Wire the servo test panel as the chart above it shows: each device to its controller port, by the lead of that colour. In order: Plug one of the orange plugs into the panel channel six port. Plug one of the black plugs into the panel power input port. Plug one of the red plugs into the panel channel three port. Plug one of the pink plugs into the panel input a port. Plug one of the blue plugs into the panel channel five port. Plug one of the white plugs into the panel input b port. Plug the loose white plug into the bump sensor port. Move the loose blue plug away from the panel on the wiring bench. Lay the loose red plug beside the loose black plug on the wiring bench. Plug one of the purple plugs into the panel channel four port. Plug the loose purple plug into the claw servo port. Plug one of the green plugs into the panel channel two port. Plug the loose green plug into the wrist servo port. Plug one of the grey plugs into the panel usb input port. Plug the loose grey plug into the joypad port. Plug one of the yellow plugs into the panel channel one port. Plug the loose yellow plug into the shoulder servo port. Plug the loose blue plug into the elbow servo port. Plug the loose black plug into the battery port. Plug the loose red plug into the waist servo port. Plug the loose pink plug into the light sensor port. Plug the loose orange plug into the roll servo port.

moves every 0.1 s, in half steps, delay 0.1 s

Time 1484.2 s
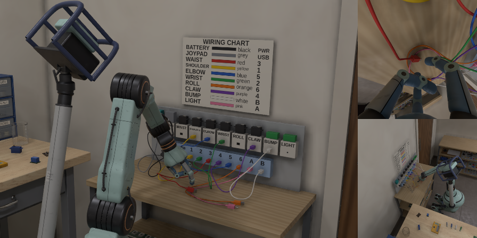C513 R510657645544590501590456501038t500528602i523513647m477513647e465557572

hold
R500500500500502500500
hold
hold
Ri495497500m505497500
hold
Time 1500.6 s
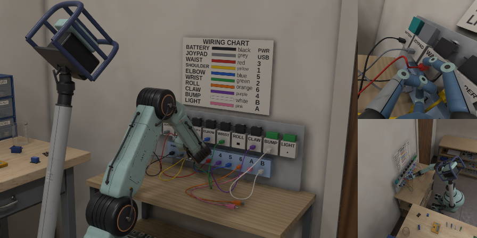C513 R499627707465500594594500535038t500528602i522511648m481520646e483571594

Ri497500499m500492501
Rm501493500
hold
Rm500498500
hold
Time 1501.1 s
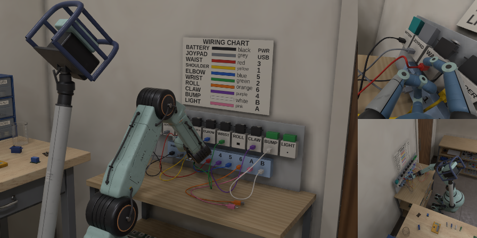C513 R499627707465500594594500535034t500528602i520511647m480512647e483571595

Rm500499500
hold
R498500499
R495500493
R492500485
R485500471
R477500462
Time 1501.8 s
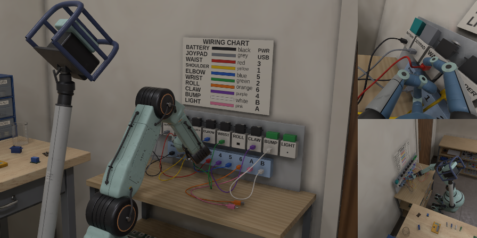C513 R497628703465500594594500535033t500528602i520511647m480512647e482569592

R476498461497500495500
R478496465492498488500
R478490473486496480500
R482486482479496472500
R482484487475496465500
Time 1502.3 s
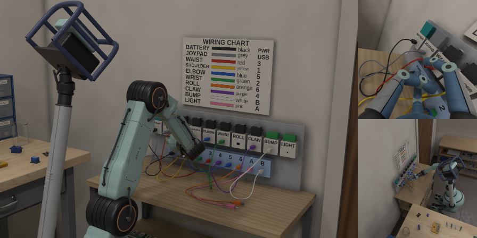C513 R491626694464514592592489537033t500528602i520511647m480512647e474562582

R484484488475496462500
R485482490475496462500
R484482491472496462500
R482482490470496461500
R484484491472496462500
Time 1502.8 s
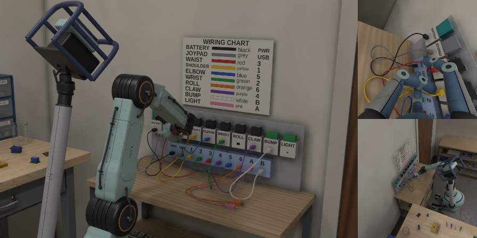C513 R487623691473548583583467546033t500528602i520511647m480512647e465557570

R487484494472496462500
R491486498472496462500
R502490504472498462500
R509494511473498461500
R511496515473498461500
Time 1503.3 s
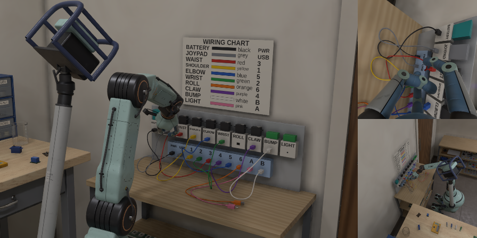C513 R486620691493573568566453558033t500528602i520511647m480512647e464556568

R511496515473500461500
R514496515473500461500
R515496516473500464500
R517498520478502468500
R517502523484502473500
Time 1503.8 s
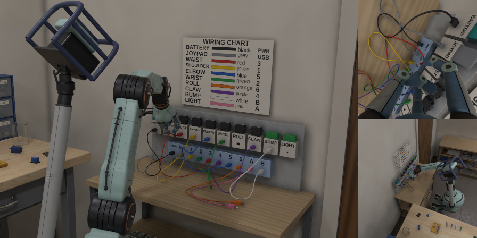C513 R491619695520585549549448570033t500528602i520511647m480512647e466559579

R517508526489500482500
R519514530
R519518530
R518516528
R514510520
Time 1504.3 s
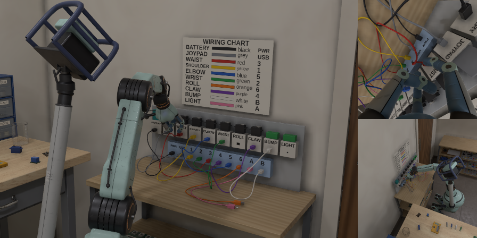C513 R496622703527585545545448572033t500528602i520511647m480512647e467564590

R510508513
hold
R500500503
R500500500
hold
hold
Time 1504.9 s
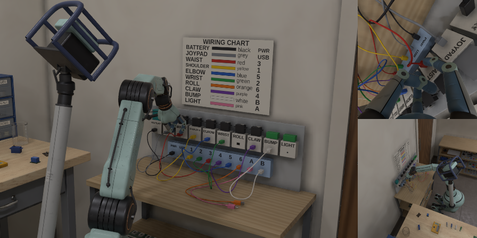C513 R497623705527585545545447572033t500528602i520511647m480512647e467565591

R502508501498500499500
R503516503
R502520504
R503518503
hold
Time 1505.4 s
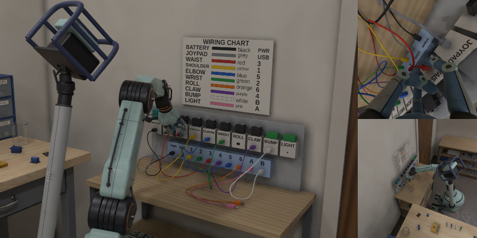C513 R498627706528585544545448573033t500528602i520511647m480512647e468565593

R502502501
hold
hold
Ri492496499m508495500
Ri490495499m509495500
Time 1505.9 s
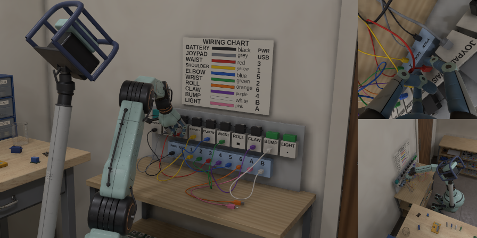C513 R498627706528585544545448573032t500528602i519510647m481511647e468566593

Rm509495500
hold
Ri498499500
hold
hold
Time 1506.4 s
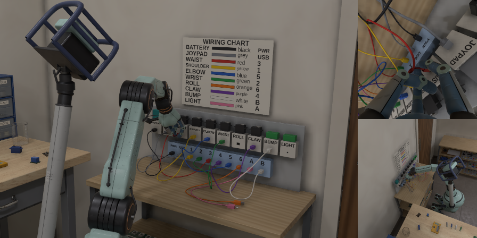C513 R498627706528585544545448573019t500528602i510506646m490506647e468566593

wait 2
R500500503
R503500505
R506498508
R506498511
R508498512
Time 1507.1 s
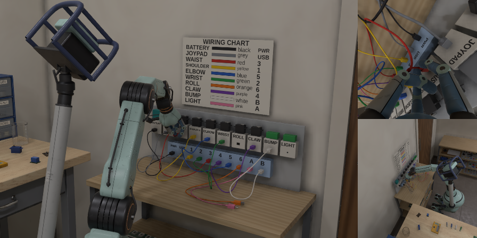C513 R499627707527585544545448573018t500528602i510504646m490504646e468566594

R510498513t500500498i499504501m501504500
R508498515i499508502m501509501
R508498515i499514503m502516502
Ri501518505m500518504
R508500512i505520506m497519505
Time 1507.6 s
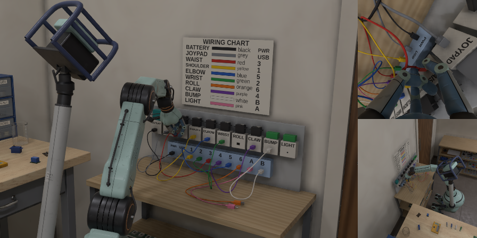C513 R499626708527586544545449573017t500528600i510499645m489499645e468568596

hold
hold
R502500501
R495500490
R494500489
R495500493i499502498m502502499
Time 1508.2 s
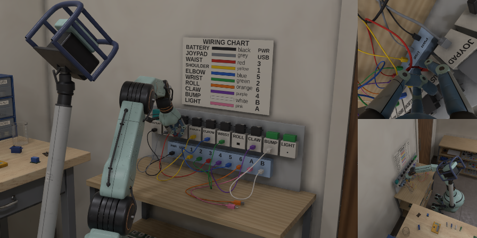C513 R498626706527585544545448573027t500528600i514513650m487511649e468566593

R498502496i496492496m505494497
Ri495488496m509487494
Ri498493498m505491496
Rm501498500
Rt500500501m498502501
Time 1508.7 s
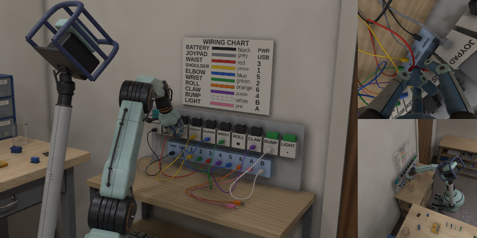C513 R498626706528585544545448573016t500528600i510504646m492504646e468565593

hold
Rt500500502
hold
hold
Rt500500498
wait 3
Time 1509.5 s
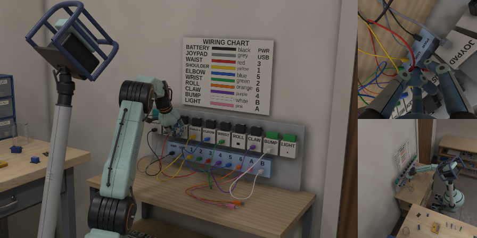C513 R498626706528585544545448573018t500528600i510503646m490505646e468565593

Ri500501497m496503500
Rt500500501i507506499m492505499
Rt500500502i508507500m491505500
Rt500500502i511508502m490506500
Ri509506502m493504501
hold
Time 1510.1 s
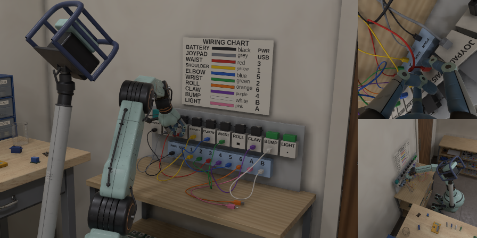C513 R498626706528585544545448573034t500528602i520511646m479512646e468565593

Rt500500499
Rt500500498
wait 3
Rt500500501
hold
R505500507t500500502
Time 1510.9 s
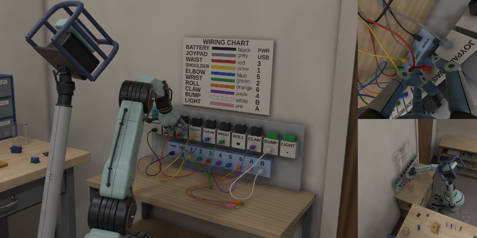C513 R498626706528585544545448573037t500528601i523513646m478513646e468565593

R508500512
R510502516
R508500515
R505500510
hold
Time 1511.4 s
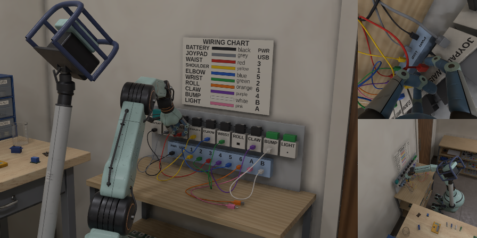C513 R500626709528585544545448573038t500528602i523513646m478513646e468568596

hold
hold
Ri492496501m508495501
hold
Ri492495501m509495501
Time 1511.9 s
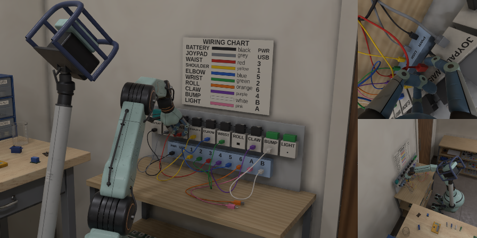C513 R500626709528585544545448573034t500528602i520512647m480511647e468568596

Ri492495499m508496499
Rm507496498
Ri494497499m511494496
Ri491496498m512494496
Ri488495496
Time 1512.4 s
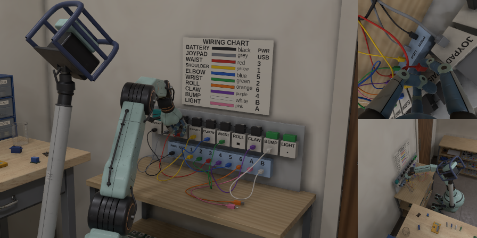C513 R500626709528585544545448573024t500528603i514507648m486507648e468568596

Ri485494495
R500502500i482494492
Ri481495490
Ri483497491
hold
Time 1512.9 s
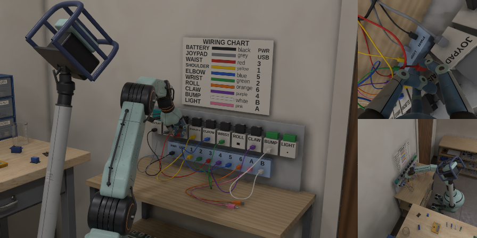C513 R500626709528585545544448573022t500528602i512505648m485506649e468568596

R500502497
R498502496
hold
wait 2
Ri508505500m497502500
Ri508505499m496503500
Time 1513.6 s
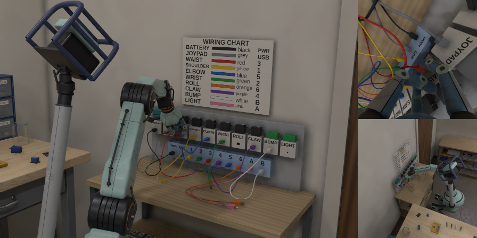C513 R500626709528585545544448573023t500528602i512507648m485507650e468567596

Ri508505499m495503500
Ri506503500m497502500
Ri501500500m500501499
Ri499499500m501500498
hold
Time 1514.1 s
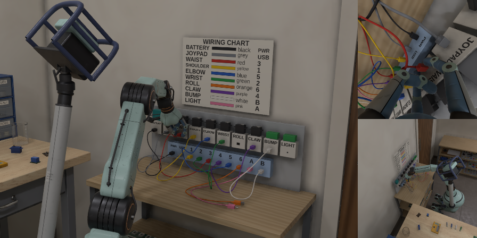C513 R500627709528585544545448573031t500528602i519511647m482509648e468567596

Rm500501498
Rm500501499
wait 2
R497500495
R494502489
R492502488
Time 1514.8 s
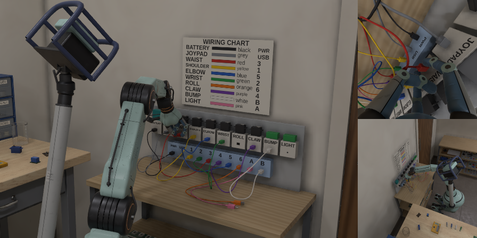C513 R499627708528585545545448573031t500528602i518511647m482510647e468567594

R494502489
R495500493
R498500496
hold
hold
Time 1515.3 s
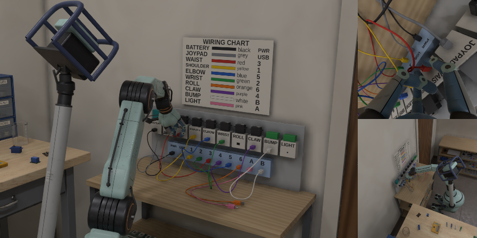C513 R498627706528585544545448573031t500528602i518511647m482510647e468566593

Ri492495500m508496500
hold
hold
Ri496498499
hold
hold
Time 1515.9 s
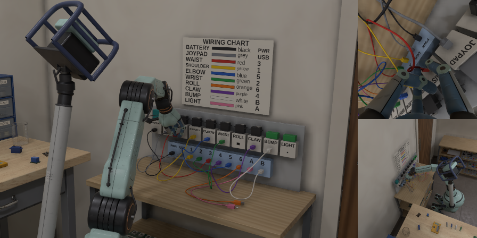C513 R498627706528585544545448573019t500528602i511506647m489506647e468566593

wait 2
Rt500500498
hold
Rt500500499
hold
R502500501t500500502
R502500504
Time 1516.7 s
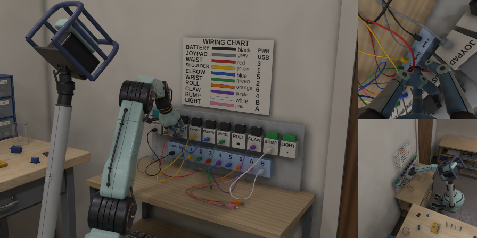C513 R498627706528585544545448573019t500528601i510506647m490506647e468566593

R505498507
R506498511
R508498512t500500498
R508498515i499503501m501504500
R508500515i499508502m501508501
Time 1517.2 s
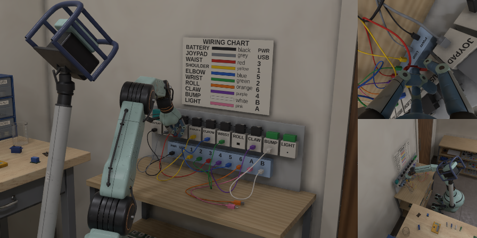C513 R499626708527585544545448573017t500528601i510500645m489500645e468567595

R506500508i499514503m502515502
R503502503i501518504m500517503
R497502495t500500501i504520505m499518505
R492502488i505521505m498519505
R495502490
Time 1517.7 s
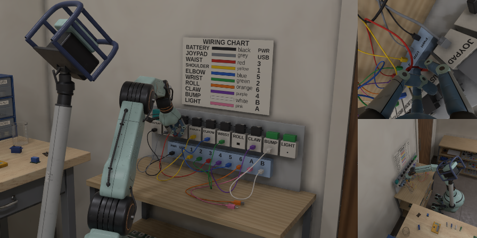C513 R498626706527586544545448573020t500528601i510507647m489507647e468567594

Rt500500501i500496498m501496498
Ri499488496m500489496
R503498505t500500499i498483494m499484495
Ri511500499m489500499
Ri508507500m492507500
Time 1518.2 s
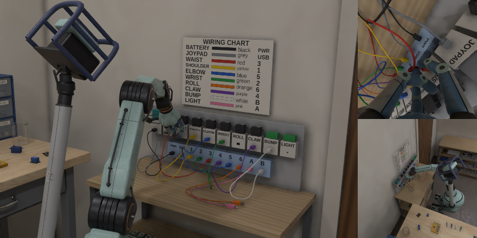C513 R498626706528585544545448573019t500528601i511499644m488500645e468566593

Ri508511501m493511501
Ri507509501m493509501
hold
Rt500500501i504504501
Rt500500502
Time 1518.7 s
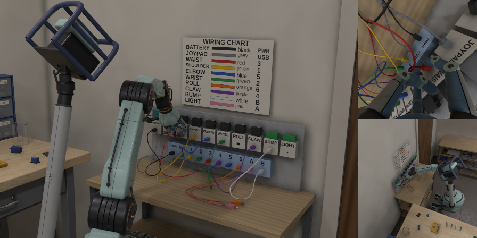C513 R498626706528585544545448573037t500528601i522512646m478512646e468566593

hold
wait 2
R498490499
R497476495
R495458488
R496446478
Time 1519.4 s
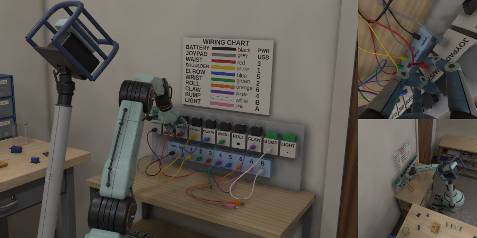C513 R497621704528585544545448573038t500528603i523513646m477513646e467565591

R498450456499506502500
R504460434497510503500
R510472411497514503500
R515482397496518502500
R519490392495520503500
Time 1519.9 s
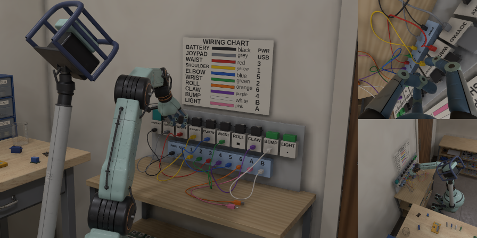C513 R499612685531586540553449568038t500529603i523513646m477513646e465558574

R523496393495522503500
R531504397496528502500
R541514401499534502500
R551526404499538502500
R553530408497540500500
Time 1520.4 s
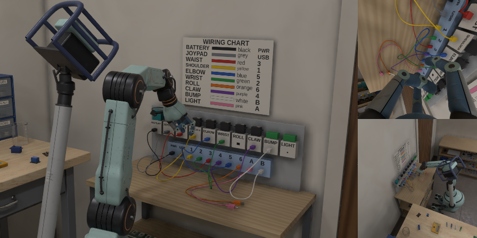C513 R510614657538587530570452552038t500528603i523513646m477513646e460554555

R556534408497542500500
R556534411497542500500
R558534408497542500500
R560534409498542499500
R558538418498542499500
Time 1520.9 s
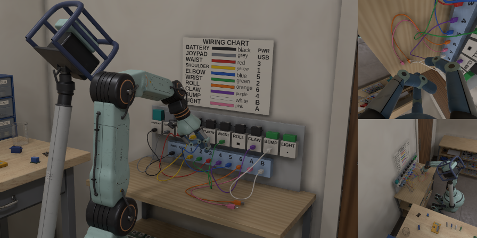C513 R526624631546588513585452522038t500528603i523513646m477513646e453553550

R559546429497540497500
R562560440498540496500
R562568453500538494500
R559572459498536493500
R554570465498532493500
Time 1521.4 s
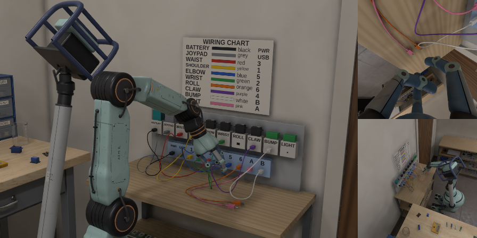C513 R540638616550587497587450493038t500529603i523513646m477513646e454554556

R541568474498524496500
R525560487500514497500
R511546494
R503530497
R500512500
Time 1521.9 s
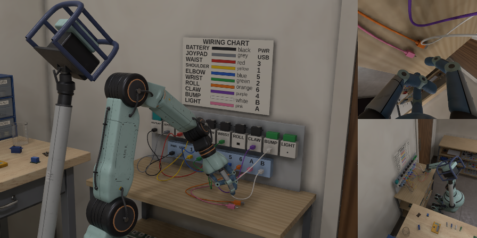C513 R548653611551585489583448481038t500529603i523513646m477513646e463556567

hold
hold
R497516503500510500500
R495532503498518499500
R493544505497522500500
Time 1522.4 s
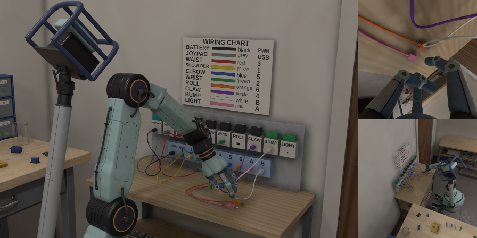C513 R547657612550585485581448475038t500528603i523513646m477513646e465556569

R492546503500520500500
R495538503500512500500
R497528500
R500516500
R500506500
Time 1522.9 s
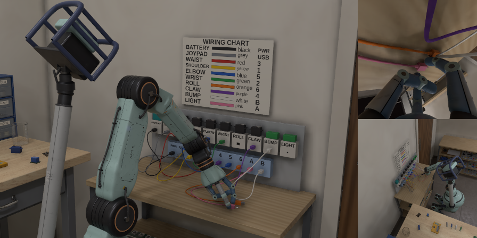C513 R546666612548585480579448468038t500528603i523513646m477513646e470559575

R500502500
hold
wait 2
Ri492495502m508496502
Ri483490492m517491492
Ri483490492m517491492
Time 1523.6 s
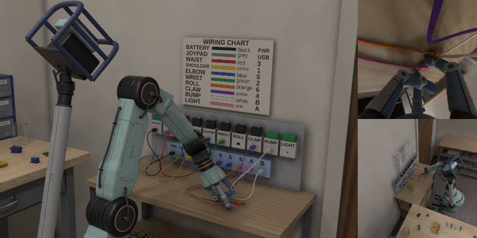C513 R546666612548585480579448468031t500528603i518511647m482511647e470559575

Ri484490491m517490491
Ri483492490m517493490
Ri483494489m518495489
Ri482496489
Rt500500499i483497490m517497490
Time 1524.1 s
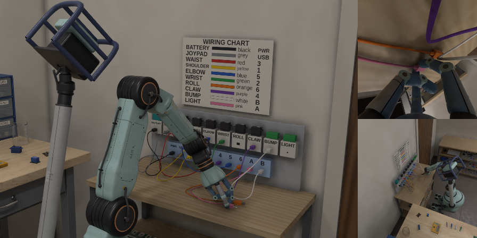C513 R546666612548585480579448468021t500528603i513503642m487503642e470559575

Rt500500498i483498491m517498491
hold
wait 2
R500492500
R502478501
R509458502502498501500
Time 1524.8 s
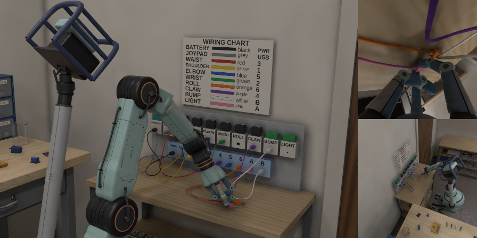C513 R546664612548585480579448468021t500528601i513503642m487503642e470558574

R519444503502494501500
R540434503500484500500
R557430504500476500500
R569426506500472500500
R576424507500468497500
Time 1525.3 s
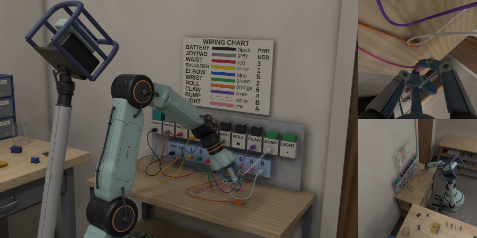C513 R558646614550586489584449481021t500528601i513503642m487503642e467557570

R577426506500466497500
R577430506500466500500
R573442510501462498500
R568456513500456497500
R558470516500450497500
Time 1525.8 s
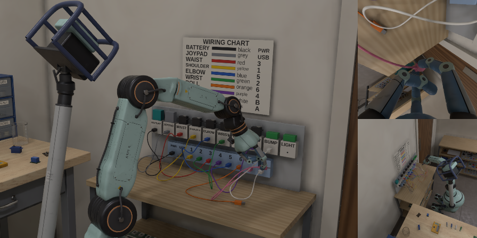C513 R579629617552585507585448511021t500528601i513503642m487503642e472558572

R554480517501446498500
R554484517501446498500
R557486520500444497500
R554486520501446498500
R554486520501446498500
